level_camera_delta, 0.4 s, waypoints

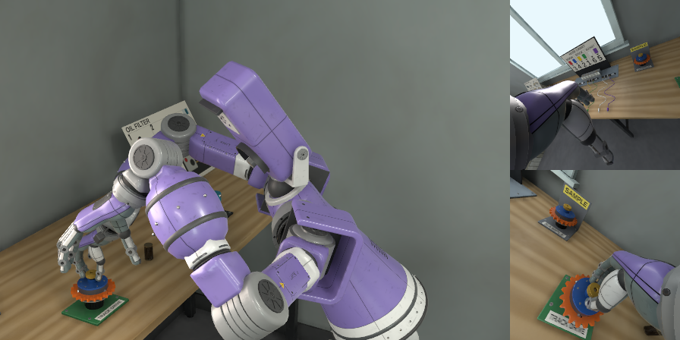R -407 832 1407, 1 100 0, -87 0 49, 29, tips 15 25 125, 24 69 126, 6 69 125, -10 40 63. L -265 556 990, 0 100 0, 100 0 7, 96, tips 15 12 123, 21 -106 124, 4 -106 125, -13 -107 122. Base. Camera 933, 0 36 93, 100 -1 0

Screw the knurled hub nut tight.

R500500501499402500501t499500500i500500500m500500500r500500503 L500500500500500500500 B500499500
